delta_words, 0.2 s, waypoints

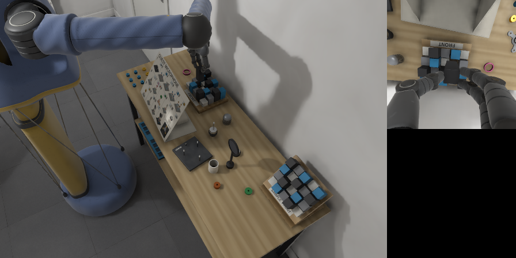R 40 1084 1271, 0 100 0, -52 0 85, 30, tips 0 -27 176, 15 26 178, -15 25 178. Base. Camera 1296, 0 79 61, 100 0 0

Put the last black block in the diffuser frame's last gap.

R left 4 down 3 away 10 cw 2 close 15t500524490i500481494m500479493 B500500500
